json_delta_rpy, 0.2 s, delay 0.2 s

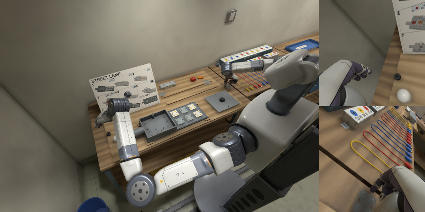R 483 -456 23, 0 -1 -100, -15 -99 1, 28, tips 15 17 124, 15 76 125, 6 44 74, -10 40 66, -22 39 60. L 542 513 201, 0 0 -100, -83 -55 0, 96, tips 15 12 123, 21 -106 124, 4 -106 125, -13 -107 122, -28 -104 102. Base. Camera -17 581 854, 57 -39 -72, -59 -80 -4

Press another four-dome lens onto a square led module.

{"right": {"grip": 0.28}}
